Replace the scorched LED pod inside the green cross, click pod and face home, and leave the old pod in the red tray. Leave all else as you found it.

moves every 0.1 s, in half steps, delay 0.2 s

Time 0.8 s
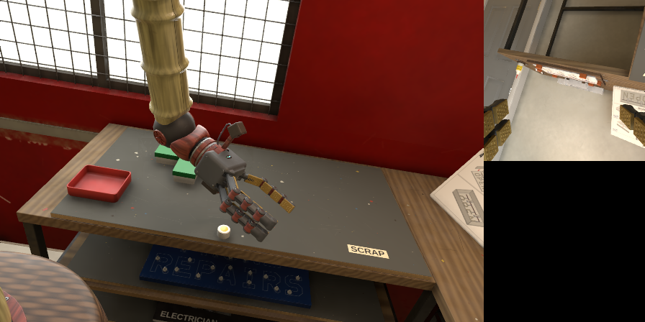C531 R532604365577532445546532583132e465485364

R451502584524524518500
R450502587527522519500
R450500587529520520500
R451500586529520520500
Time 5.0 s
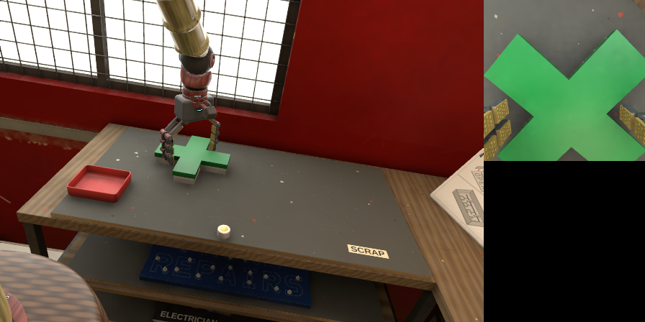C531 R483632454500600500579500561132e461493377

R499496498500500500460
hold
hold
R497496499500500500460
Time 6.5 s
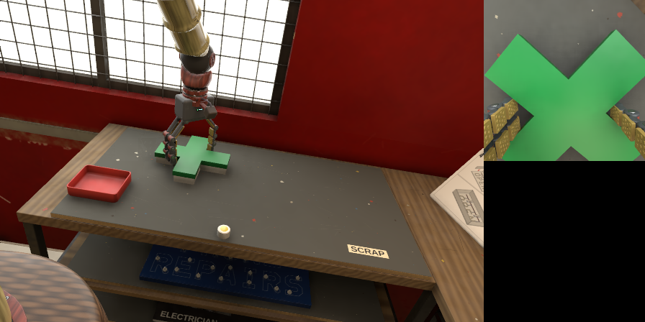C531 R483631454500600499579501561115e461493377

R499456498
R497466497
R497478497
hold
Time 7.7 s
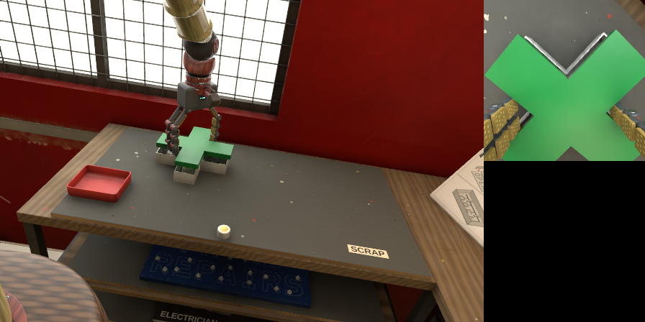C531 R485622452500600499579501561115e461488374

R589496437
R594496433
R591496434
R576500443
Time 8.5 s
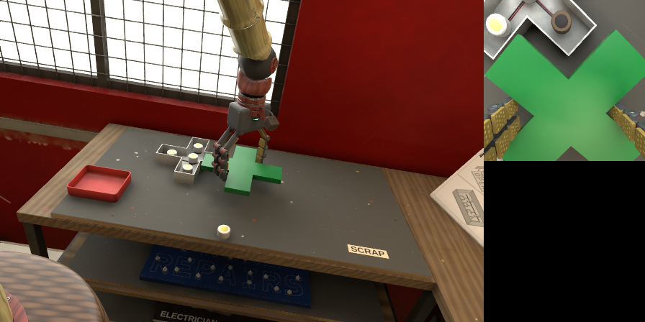C531 R518623430499600500579501561115e477484362

R501548497
R497534499
R497520497
hold
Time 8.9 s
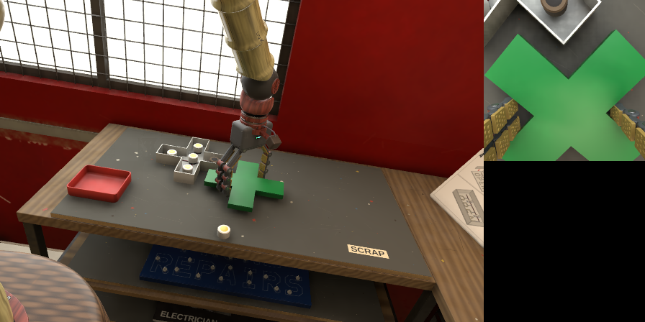C531 R520635429499600499579501561115e481490365

hold
hold
hold
hold
hold
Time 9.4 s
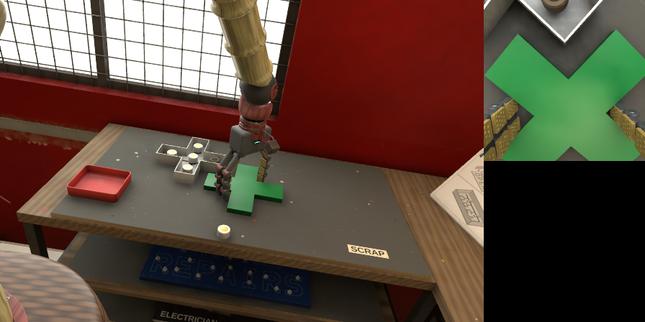C531 R520637429500600499579501561115e481492366

hold
R497496497
hold
hold
R497496499
hold
R497496499500500500517
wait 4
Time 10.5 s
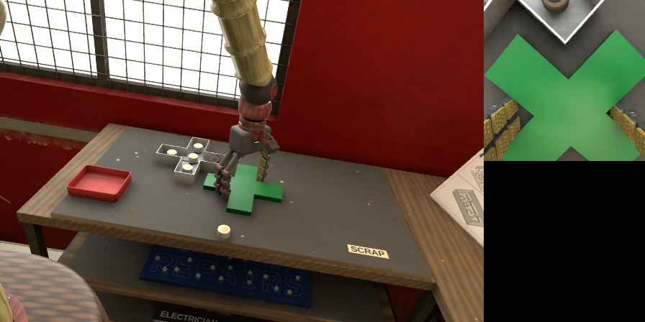C531 R519637429500600499579501561115e481492366

hold
hold
hold
hold
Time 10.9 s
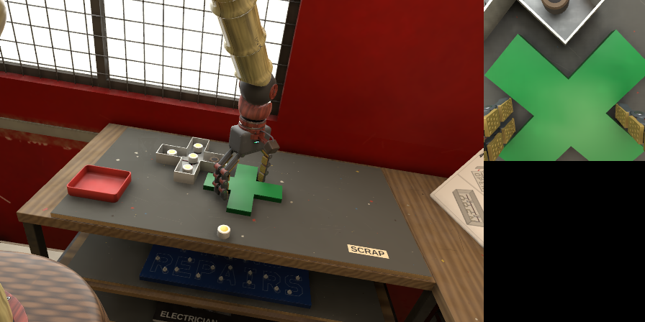C531 R519637429500600499579501561129e481492366

hold
R499482498
R497466499500502500500
R496448501500512500500
R490440503500522500460
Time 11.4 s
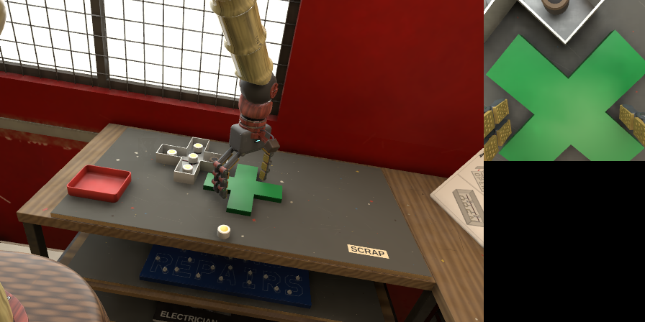C531 R519635429500600499579501561132e481491365

R483440514500530500460
R476448524500534500460
R468464537500536500500
R462478545500536500500
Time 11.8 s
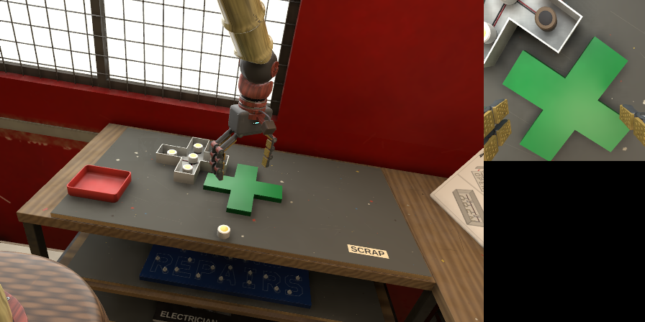C531 R517624431500600500589501546132e478485363

R458490547500536500460
R456496547500534500460
R458496547502534499460
R457496545502534499460
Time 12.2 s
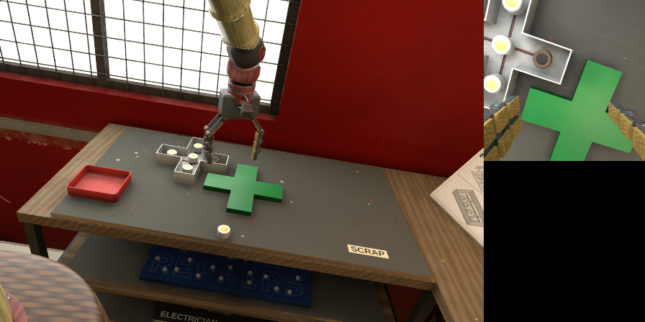C531 R510620441500600499598500521107e474485366

R460498540500532500460
R466500538501530502460
R476508524503522501463
R488512510502514499500
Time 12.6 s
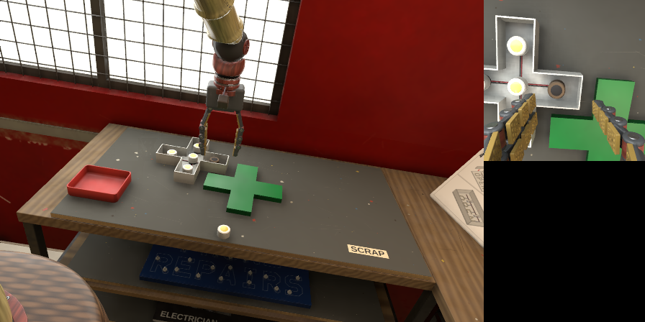C531 R501620450500600499600500497070e469488371

R496508499500508500500
hold
hold
hold
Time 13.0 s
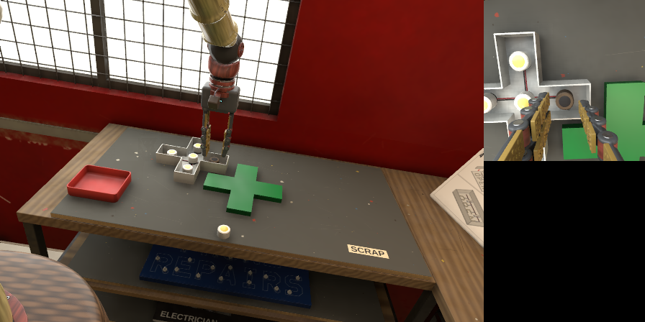C531 R499623453500600499599500487038e468491374

R497506499
R499516498
R499522498
R499520498502498499500
R497518497
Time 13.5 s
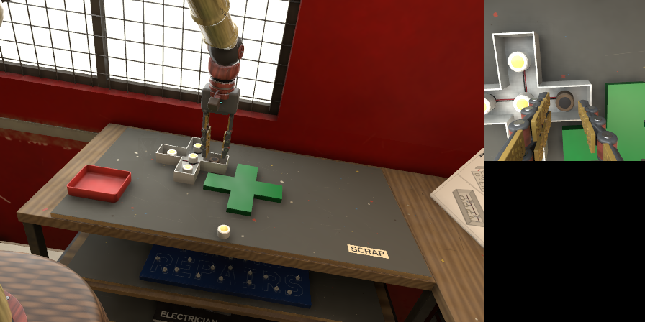C531 R499625453500600499599500487038e469492374

R497512497
hold
hold
R499496498500500500463
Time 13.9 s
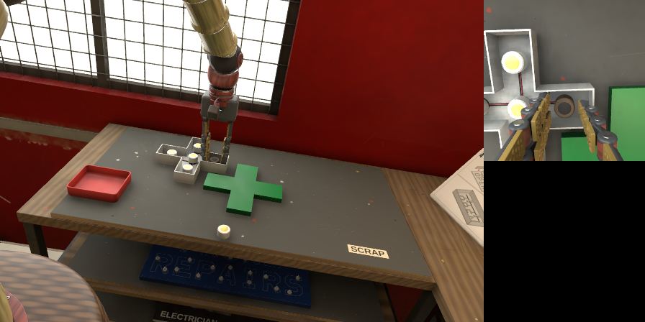C531 R499629453500600500599500488038e469494375

hold
hold
hold
hold
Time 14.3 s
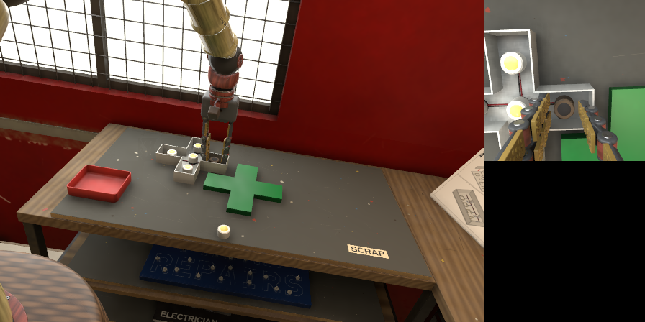C531 R500629453500600500599500488038e469495376

hold
hold
hold
hold
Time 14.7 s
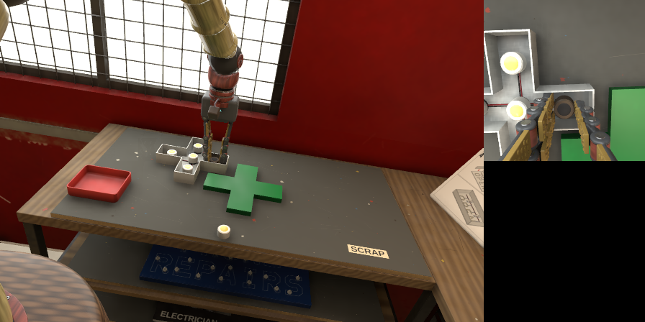C531 R499629453500600500599500488027e469495376

hold
hold
hold
R497480497
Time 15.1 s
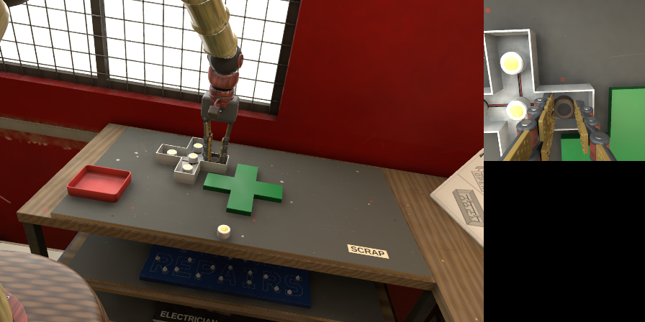C531 R500629453500600500599500488026e469495376

R497466497
R497454499
R499464496
R499480498
hold
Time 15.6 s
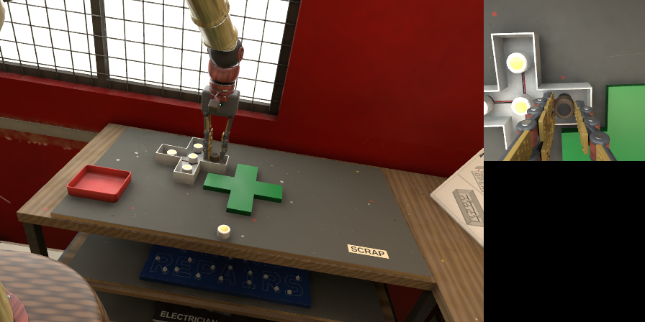C531 R499625453500600500599500488026e468491374

hold
hold
R492482494503510503500
R484472488503520510500
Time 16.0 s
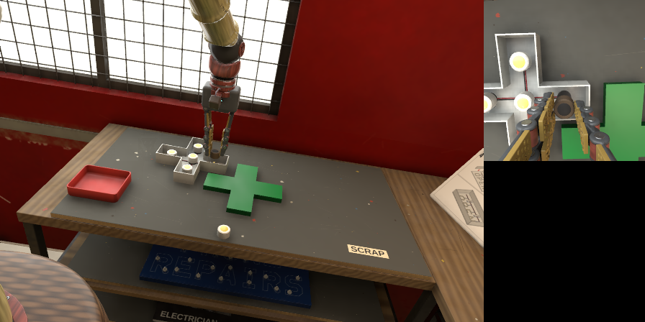C531 R500623453500600500599500488026e468491373

R473474479504526513500
R459488471503530518500
R452496467502534520500
R449498465500534521500
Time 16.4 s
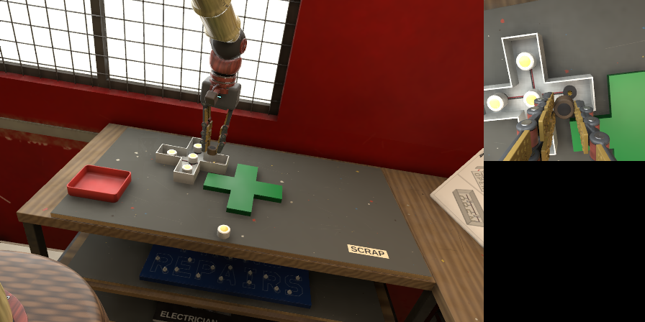C531 R497619451494600502597506476026e468487370

R449496465500534521500
R449496465500534521500
R451496465498532521500
R451496465496532522500
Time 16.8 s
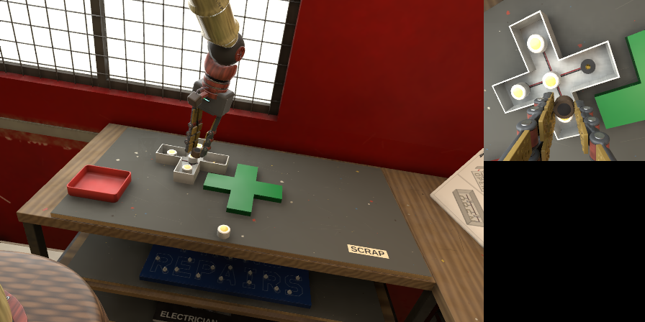C531 R487619444481598506586520453026e468482366

R451498465494532523500
R451496465494532523500
R451496465494532523500
R451496465493532523500
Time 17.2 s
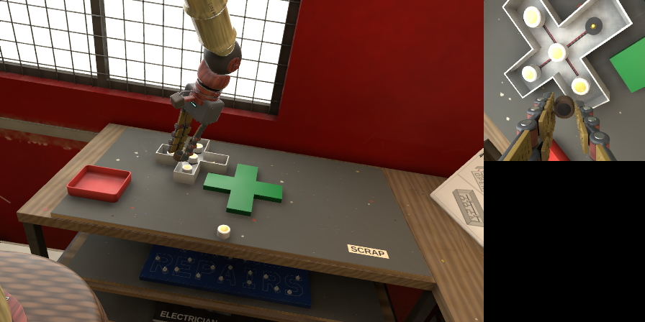C531 R477619438469594511569530434026e468479362

R451496465491530524500
R451496465491530524500
R451498465491530524500
R451496465489528524500
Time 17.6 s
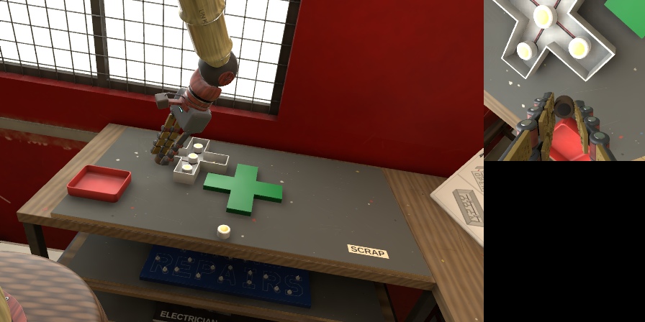C531 R467619431457589515546536419026e467477358

R451496465487528525500
R452496467487528525500
R452496467487526525500
R451496465485526526500
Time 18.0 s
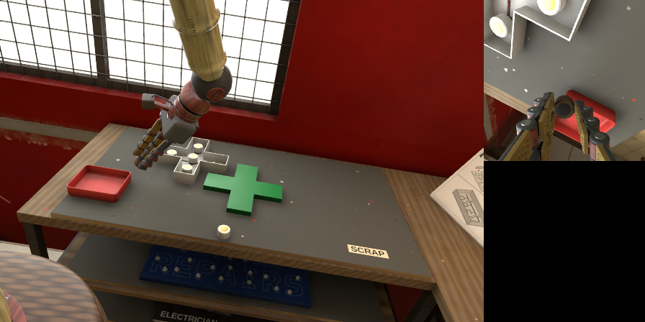C531 R458619424447583518524535409026e468476356

R451496465485526526500
R456496467485522526500
R468504477488518521500
R481510485492512513500
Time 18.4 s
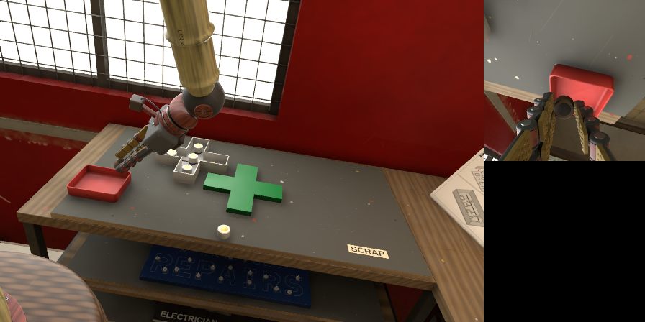C531 R446618417435573522496526403026e468477354

R491508492496506508500
hold
hold
hold
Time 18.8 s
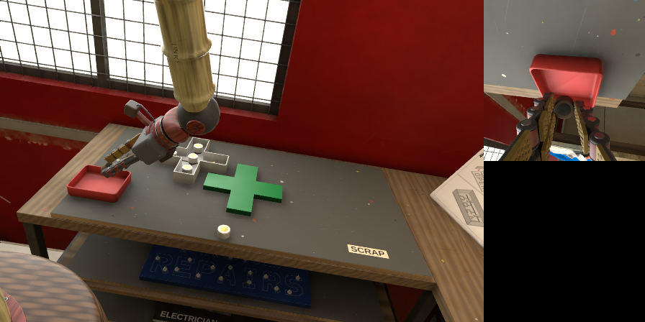C531 R442620414430567524484518403026e469479356

R485500500
R472506504
R464518507
R464528507
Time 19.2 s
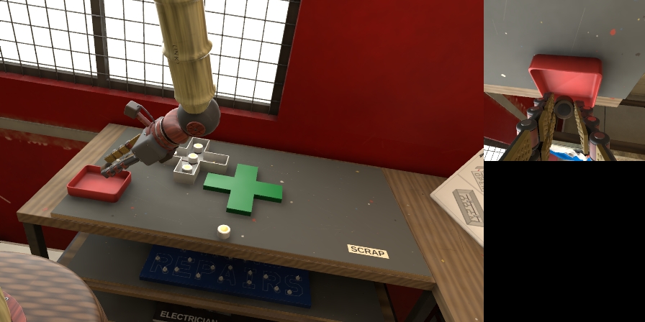C531 R441620414430567524484518403026e469479356

R476536503
R489536499500500500500
R499528498
R502518499
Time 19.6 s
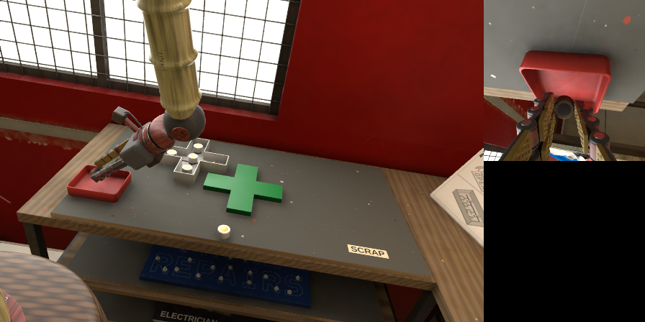C531 R434626416430567523485518403026e466484360

hold
hold
R499500496
R499500496499500498511
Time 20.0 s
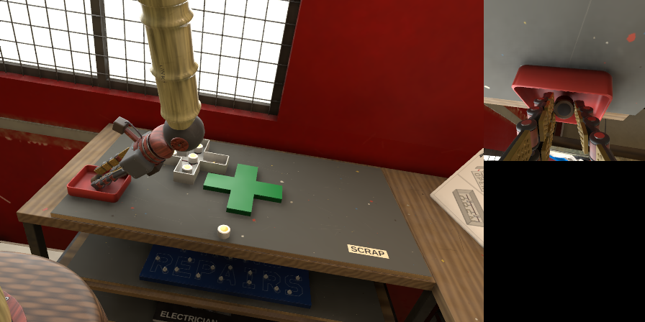C531 R434631416429567524485518403026e467487362

R499498496
hold
R499496496
hold
hold
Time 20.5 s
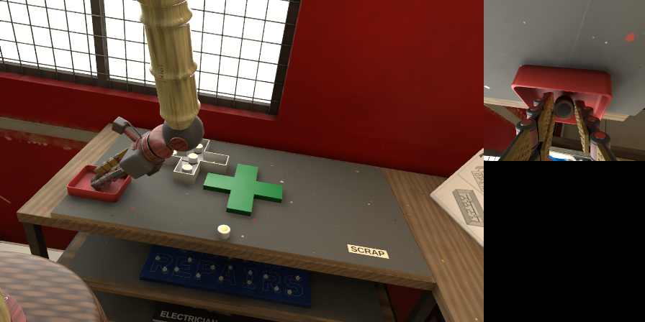C531 R434631415430567524485518403029e467487362

hold
hold
R499480498
R501462497
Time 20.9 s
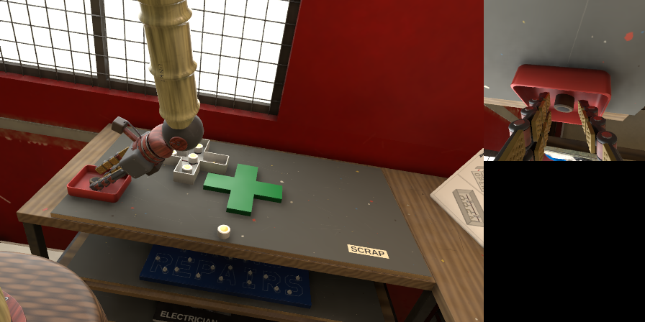C531 R434631415430567524485518403037e467487362

R505446496501498496500
R512446492503494491516
R533462485505488484500
R557482476506484477500
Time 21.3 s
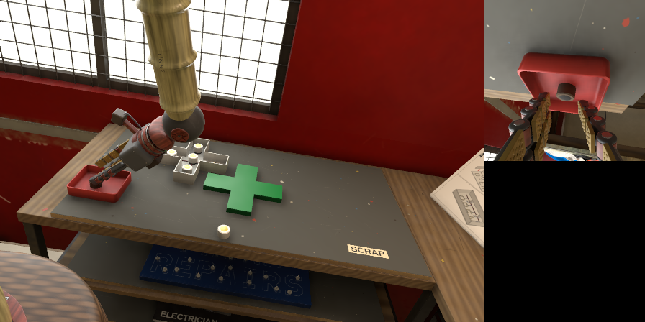C531 R435624415431568524485518403037e466482359

R578494469506482473500
R589498464505478469500
R593498463504476467500
R593500463504476467500
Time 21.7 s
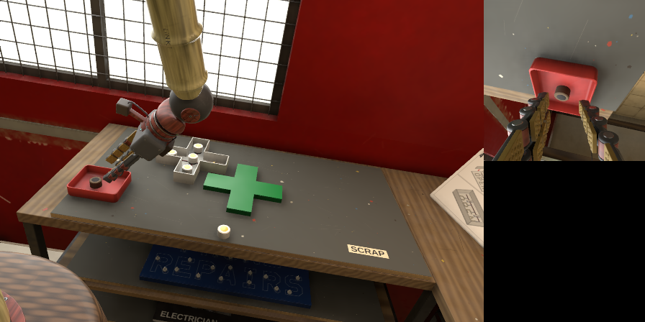C531 R446620411439577520498524403043e466474352

R591500461504474467500
R593500461503474468500
R593498463501474468500
R593498463498474467500
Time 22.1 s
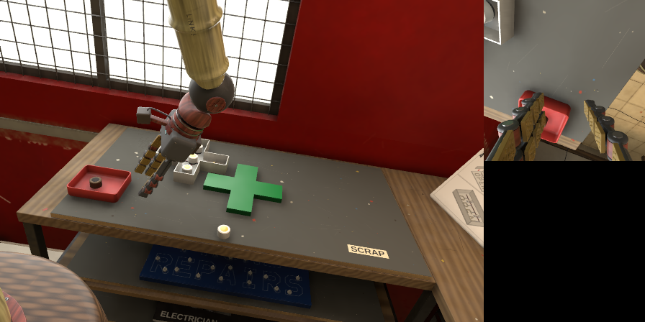C531 R465620403455588514520526406053e468469346

R593500463498472467500
R591500463499472469500
R591498461497472470500
R589498462495474470500
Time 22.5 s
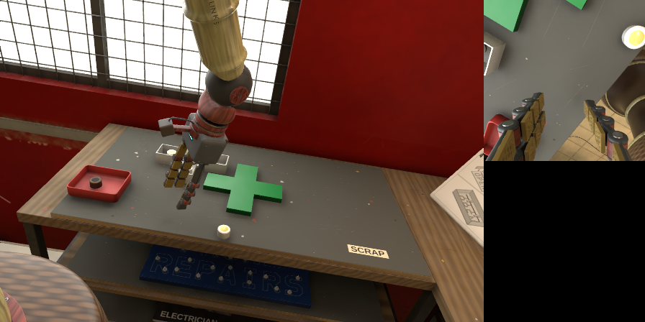C531 R483620397471595509540520411053e471466341

R580500467494476473500
R565504473495480476500
R539510484497484482500
R518516490496490489500
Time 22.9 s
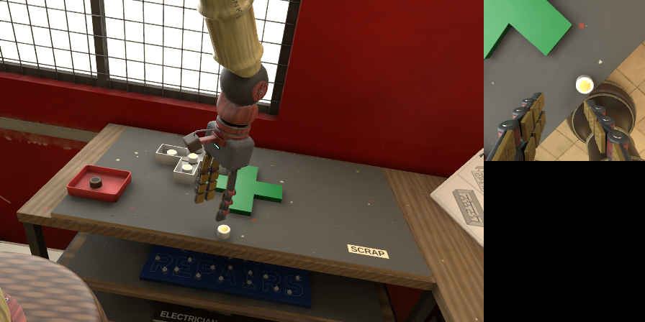C531 R503620388491600502561507421053e473465338

R503512495
R499504496
hold
hold
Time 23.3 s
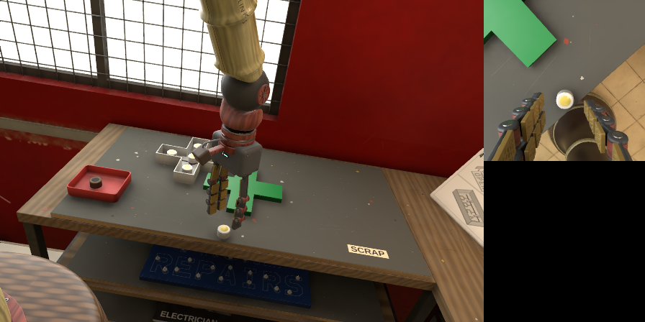C531 R509623386499600500568500426053e474467340

hold
hold
R497510497
R497524497
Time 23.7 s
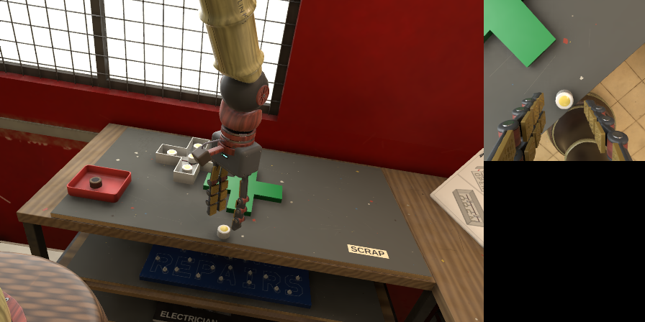C531 R509623386500600500568500426053e474467340

R497534497
R499536498
R499530496
R497516497
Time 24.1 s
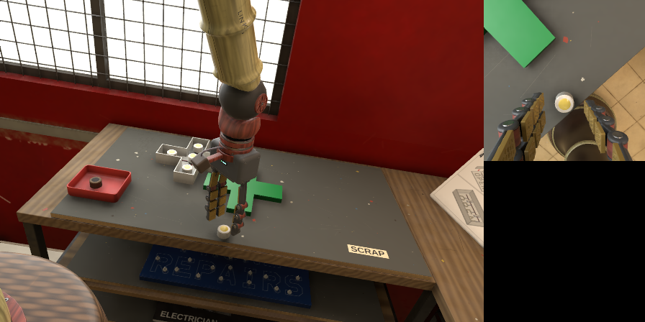C531 R509627386500600500568500426053e476469342

R497504497
hold
hold
R499496498500498500460
